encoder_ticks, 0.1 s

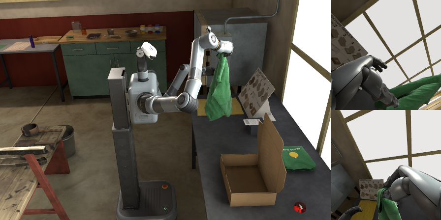R joints 93 65 -32 104 92 -78 91, 541 -45 634, 7 77 -64, 100 -9 0, 0, tips 15 38 125, 24 49 125, 6 50 126, -13 48 121. L joints 9 14 25 137 76 -69 68, 510 209 393, 16 -98 9, -99 -16 0, 88, tips 17 6 124, 28 -99 125, 6 -100 125, -17 -99 121. Torso joints 633. Base. Camera 191 -1769 1210, -1 88 -48, 100 -2 -4
3103,2792,1684,3237,3092,1162,3086,0,15,38,125,24,49,125,6,50,126,-13,48,121,2153,2202,2337,3608,2917,1260,2819,88,17,6,124,28,-99,125,6,-100,125,-17,-99,121,633,0,0,2048

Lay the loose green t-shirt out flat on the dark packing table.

3110,2795,1675,3248,3074,1157,3116,0,21,74,107,22,28,114,6,38,119,-12,48,121,2144,2197,2334,3611,2917,1263,2812,89,17,6,123,29,-99,124,6,-99,124,-18,-100,121,633,0,0,2048
